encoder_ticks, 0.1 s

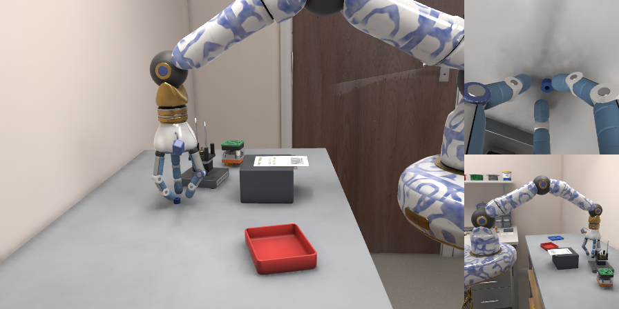R joints 19 55 -5 66 5 60 8, 609 -220 29, -1 1 -100, 84 -54 -1, 26, tips 0 -21 147, 18 10 147, -18 11 147. Torso joints 509. Base. Camera 699 593 322, -24 -94 -26, -97 26 -4
2269,2672,1994,2797,2103,2730,2143,26,0,-21,147,18,10,147,-18,11,147,509,0,0,2048

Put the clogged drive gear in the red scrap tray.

2269,2639,1992,2782,2101,2779,2145,27,0,-21,146,18,10,147,-18,11,147,509,0,0,2048
